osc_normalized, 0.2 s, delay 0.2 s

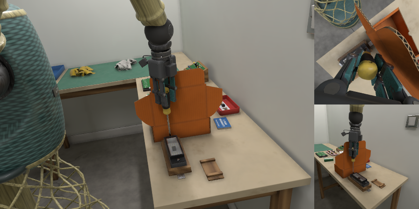R 561 -38 210, -1 7 -100, 81 59 4, 31. Camera 456 -809 549, 9 90 -42, 98 -15 -12

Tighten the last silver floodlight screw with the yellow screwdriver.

[0.005, 0.002, 0.000, -0.008, 0.029, -0.433, 0.61]
